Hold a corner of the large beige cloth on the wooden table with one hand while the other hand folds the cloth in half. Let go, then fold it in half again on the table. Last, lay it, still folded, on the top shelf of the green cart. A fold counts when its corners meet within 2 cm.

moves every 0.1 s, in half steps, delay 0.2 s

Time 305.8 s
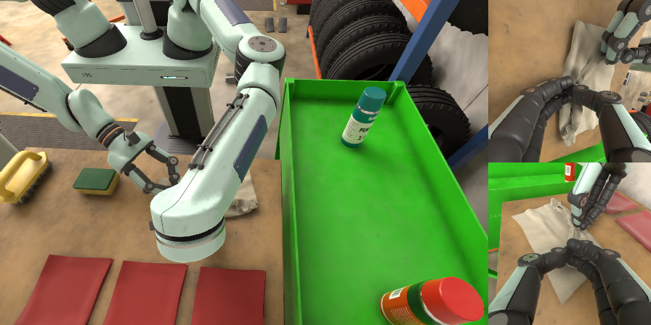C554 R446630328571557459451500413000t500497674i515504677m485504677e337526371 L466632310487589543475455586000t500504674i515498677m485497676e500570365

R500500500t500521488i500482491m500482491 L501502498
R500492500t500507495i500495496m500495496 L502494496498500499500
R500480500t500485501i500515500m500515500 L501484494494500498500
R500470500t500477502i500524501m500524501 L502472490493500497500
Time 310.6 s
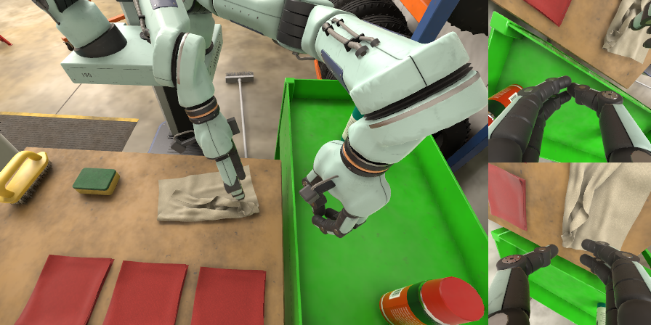C554 R487616321529592473483532593040t500468676i515531678m485530678e429531418 L529604298497600505449494586000t500507676i515494678m485493678e524556380

hold
hold
hold
hold
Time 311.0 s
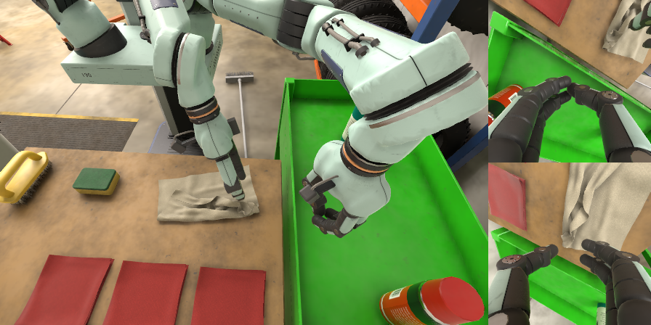C554 R487616321528592473483532593040t500468676i515531678m485530678e429531418 L529604298497600505449494586000t500507676i515494678m485493678e524555380

hold
hold
hold
hold
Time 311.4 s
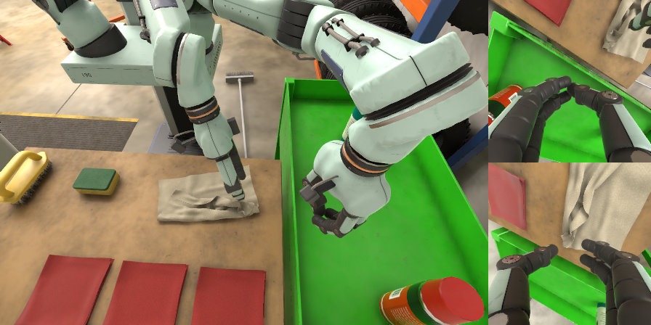C554 R487616321528592473483532593040t500468676i515531678m485530678e429531418 L529604298497600505449494586000t500507676i515494678m485493678e524555380

hold
hold
hold
hold
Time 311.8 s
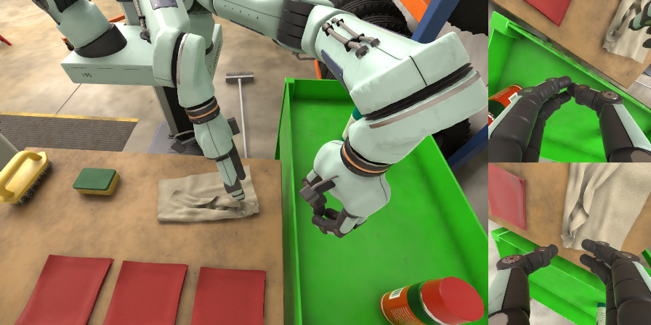C554 R487616321528592473483532593040t500468676i515531678m485530678e429531418 L529604298497600505449494586000t500507676i515494678m485493678e524555380

hold
hold
hold
hold
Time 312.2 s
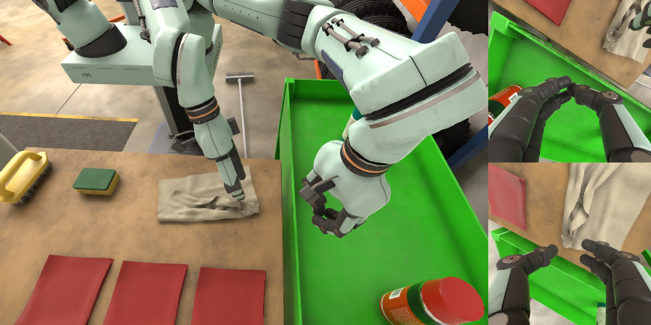C554 R487616321528592473483532593040t500468676i515531678m485530678e429531418 L529604298497600505449494586000t500507676i515494678m485493678e524555380

hold
hold
hold
hold
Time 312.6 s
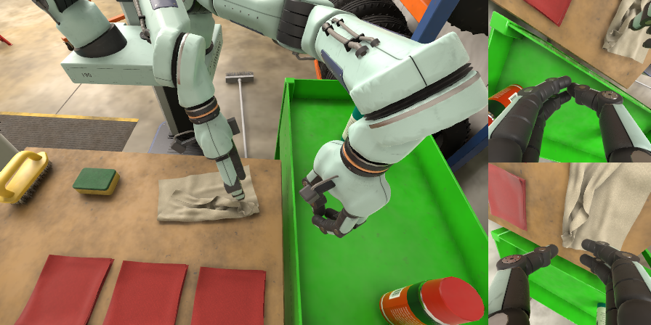C554 R487616321528592473483532593040t500468676i515531678m485530678e429531418 L529604298497600505449494586000t500507676i515494678m485493678e524555380

hold
hold
hold
hold
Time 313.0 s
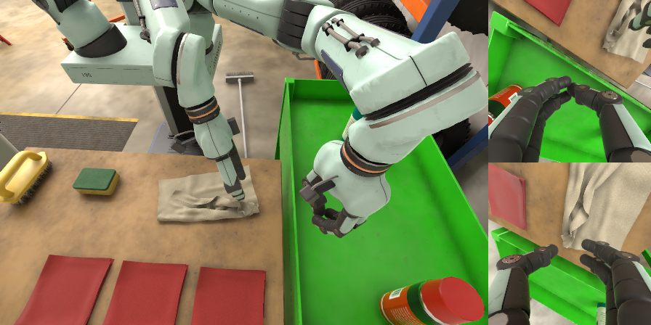C554 R487616321528592473483532593040t500468676i515531678m485530678e429531418 L529604298497600505449494586000t500507676i515494678m485493678e524555380

hold
hold
hold
hold
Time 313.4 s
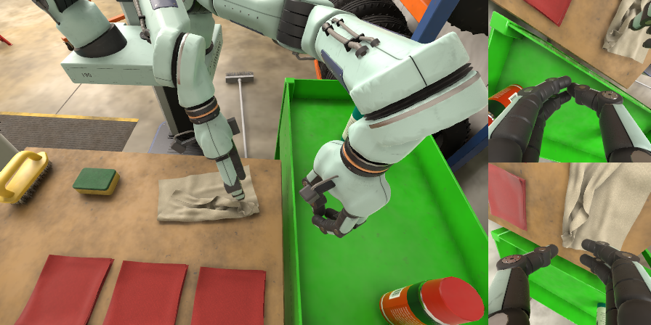C554 R487616321528592473483532593040t500468676i515531678m485530678e429531418 L529604298497600505449494586000t500507676i515494678m485493678e524555380

hold
hold
hold
hold
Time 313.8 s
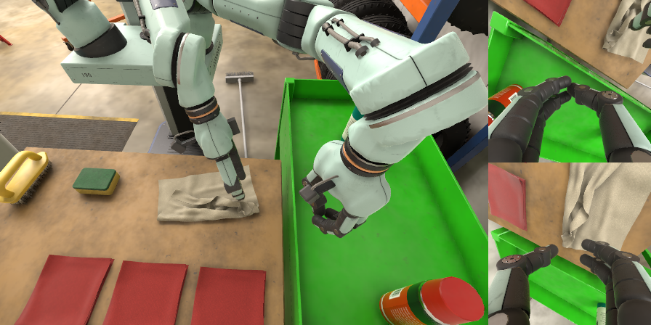C554 R487616321528592473483532593040t500468676i515531678m485530678e429531418 L529604298497600505449494586000t500507676i515494678m485493678e524555380

hold
hold
hold
hold
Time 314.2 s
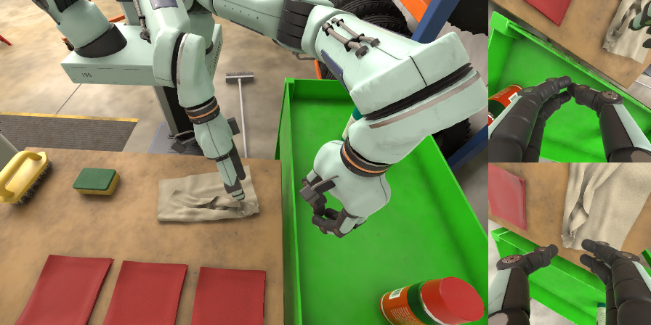C554 R487616321528592473483532593040t500468676i515531678m485530678e429531418 L529604298497600505449494586000t500507676i515494678m485493678e524555380

hold
hold
hold
hold
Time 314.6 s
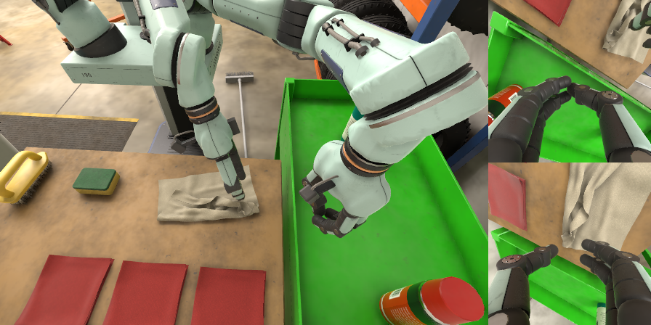C554 R487616321528592473483532593040t500468676i515531678m485530678e429531418 L529604298497600505449494586000t500507676i515494678m485493678e524555380

hold
hold
hold
hold
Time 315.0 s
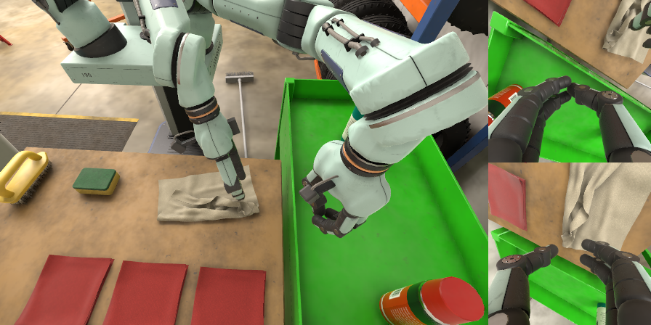C554 R487616321528592473483532593040t500468676i515531678m485530678e429531418 L529604298497600505449494586000t500507676i515494678m485493678e524555380

hold
hold
hold
hold
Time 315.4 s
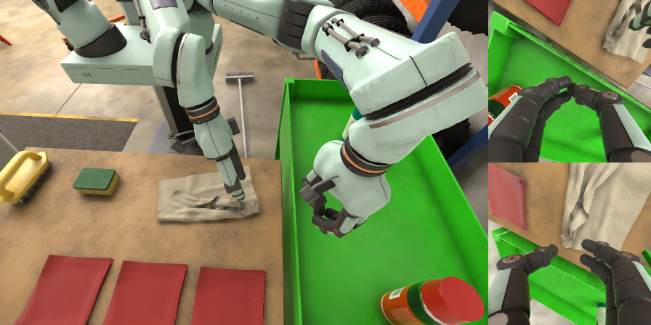C554 R487616321528592473483532593040t500468676i515531678m485530678e429531418 L529604298497600505449494586000t500507676i515494678m485493678e524555380

hold
hold
hold
hold
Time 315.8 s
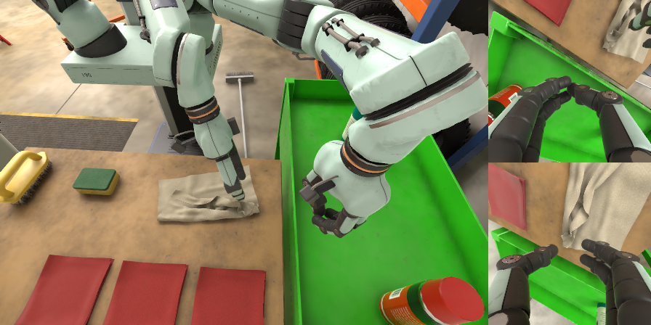C554 R487616321528592473483532593040t500468676i515531678m485530678e429531418 L529604298497600505449494586000t500507676i515494678m485493678e524555380

hold
hold
hold
hold
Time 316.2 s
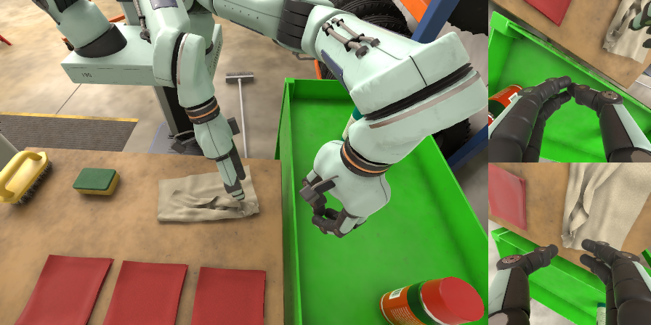C554 R487616321528592473483532593040t500468676i515531678m485530678e429531418 L529604298497600505449494586000t500507676i515494678m485493678e524555380

hold
hold
hold
hold
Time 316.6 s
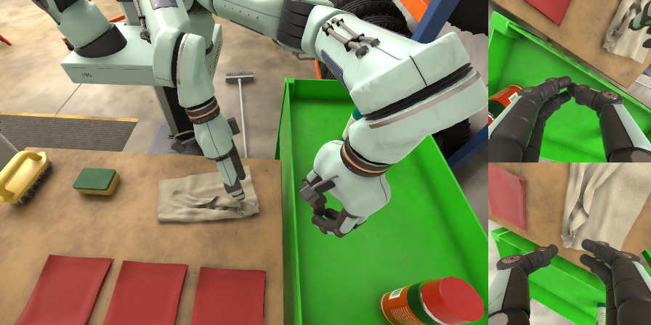C554 R487616321528592473483532593040t500468676i515531678m485530678e429531418 L529604298497600505449494586000t500507676i515494678m485493678e524555380

hold
hold
hold
hold
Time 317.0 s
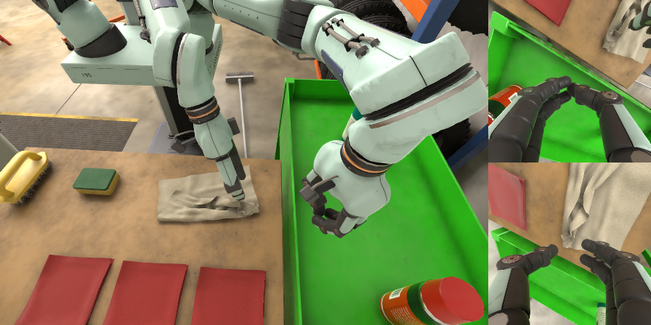C554 R487616321528592473483532593040t500468676i515531678m485530678e429531418 L529604298497600505449494586000t500507676i515494678m485493678e524555380

hold
hold
hold
hold
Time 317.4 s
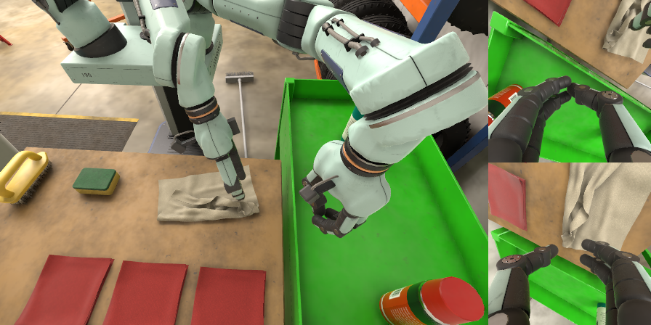C554 R487616321528592473483532593040t500468676i515531678m485530678e429531418 L529604298497600505449494586000t500507676i515494678m485493678e524555380

hold
hold
hold
hold
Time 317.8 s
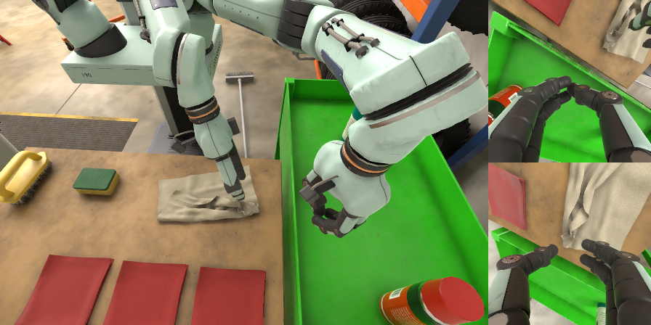C554 R487616321528592473483532593040t500468676i515531678m485530678e429531418 L529604298497600505449494586000t500507676i515494678m485493678e524555380

hold
hold
hold
hold
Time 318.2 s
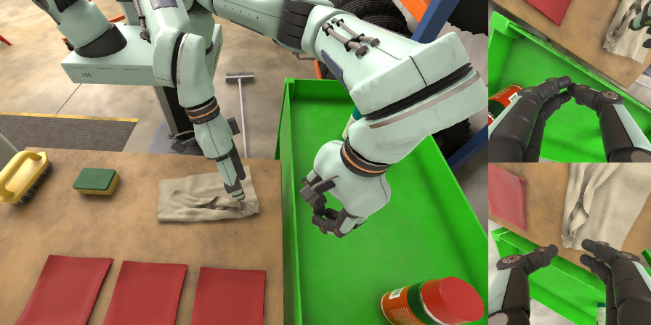C554 R487616321528592473483532593040t500468676i515531678m485530678e429531418 L529604298497600505449494586000t500507676i515494678m485493678e524555380

hold
hold
hold
hold
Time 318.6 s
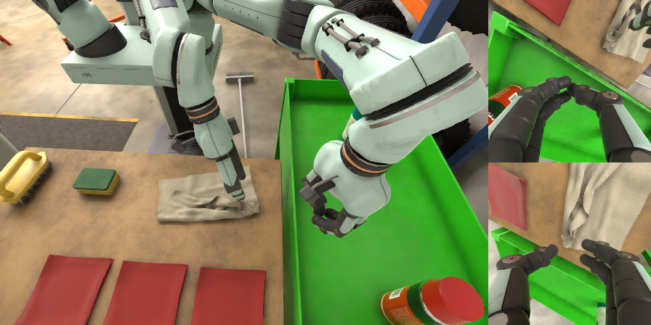C554 R487616321528592473483532593040t500468676i515531678m485530678e429531418 L529604298497600505449494586000t500507676i515494678m485493678e524555380

hold
hold
hold
hold
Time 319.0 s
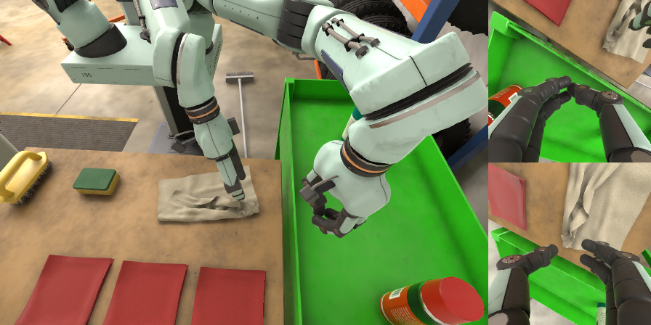C554 R487616321528592473483532593040t500468676i515531678m485530678e429531418 L529604298497600505449494586000t500507676i515494678m485493678e524555380

hold
hold
hold
hold
